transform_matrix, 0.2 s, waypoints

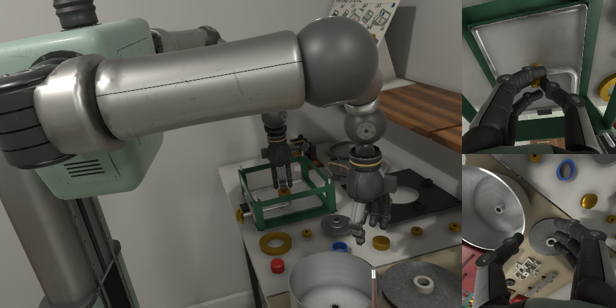R 525 8 956, -1 -1 -100, 62 79 -2, 49, tips 0 -35 145, 23 32 146, 0 33 146, -23 33 147. L 376 401 875, 0 0 -100, -4 -100 0, 11, tips 0 9 145, 23 2 143, 0 -20 147, -23 2 143. Base. Camera 338 -659 1448, -9 92 -38, 99 3 -17
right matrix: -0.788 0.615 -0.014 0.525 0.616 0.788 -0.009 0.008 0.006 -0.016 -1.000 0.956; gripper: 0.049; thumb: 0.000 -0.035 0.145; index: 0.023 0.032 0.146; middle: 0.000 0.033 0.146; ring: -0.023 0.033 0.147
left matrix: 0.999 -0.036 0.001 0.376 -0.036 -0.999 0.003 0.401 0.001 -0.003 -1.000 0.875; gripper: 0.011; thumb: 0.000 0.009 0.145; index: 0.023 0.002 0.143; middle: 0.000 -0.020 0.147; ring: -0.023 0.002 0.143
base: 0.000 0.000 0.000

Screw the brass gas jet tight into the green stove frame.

right index: 0.023 0.032 0.147; middle: 0.000 0.033 0.147
left matrix: 0.999 -0.039 0.001 0.376 -0.039 -0.999 0.001 0.403 0.001 -0.001 -1.000 0.876; gripper: 0.000; thumb: 0.000 0.006 0.144; index: 0.023 0.001 0.143; middle: 0.000 -0.016 0.146
base: 0.000 0.000 -0.001
